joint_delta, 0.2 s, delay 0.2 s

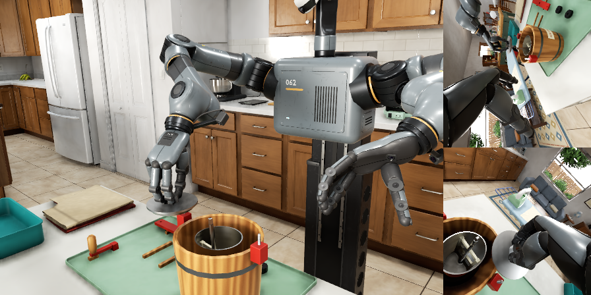R joints 101 54 -103 104 66 -48 73, 651 -46 276, 0 -1 -100, 98 21 0, 19, tips 17 28 123, 25 62 124, 6 65 125, -14 43 56. L joints 63 109 -69 124 113 -21 -71, 585 332 320, 69 15 -71, -21 98 0, 96, tips 17 13 122, 29 -106 123, 6 -107 125, -18 -107 121. Torso joints 718. Camera 1135 516 576, -73 -63 -26, -65 76 -3

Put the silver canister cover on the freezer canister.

R504481502490502496509485t502518494i499492497m500490496r500500500 L501501501499505499496500i500500500m500500500 T499
